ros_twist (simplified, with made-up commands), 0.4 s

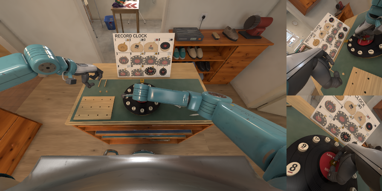R 470 3 35, 1 1 -100, 98 -21 1, 10, tips 16 29 107, 18 63 108, 6 45 62. L 466 246 176, 0 0 -100, -87 49 0, 15, tips 17 -26 106, 17 -68 108, 6 -44 74. Base. Head 0 55. Camera 121 -1 551, 57 0 -82, 0 -100 0

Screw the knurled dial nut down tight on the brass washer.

right_twist: {linear: {x: 0.000, y: 0.000, z: 0.000}, angular: {x: 0.00, y: 0.00, z: 0.00}}
right_gripper: {position: 0.014}
right_thumb: {thumb_x: -0.011, thumb_y: -0.030, thumb_z: 0.009}
right_index: {index_x: -0.004, index_y: 0.028, index_z: 0.008}
right_middle: {middle_x: 0.000, middle_y: 0.000, middle_z: 0.000}
left_twist: {linear: {x: 0.000, y: 0.000, z: 0.000}, angular: {x: 0.00, y: 0.00, z: 0.00}}
left_gripper: {position: 0.015}
left_thumb: {thumb_x: 0.000, thumb_y: 0.000, thumb_z: 0.000}
left_index: {index_x: 0.000, index_y: 0.000, index_z: 0.000}
left_middle: {middle_x: 0.000, middle_y: 0.000, middle_z: 0.000}
cmd_vel: {linear: {x: 0.000, y: 0.000}, angular: {z: 0.000}}
head: {pan: 0.00, tilt: 0.00}
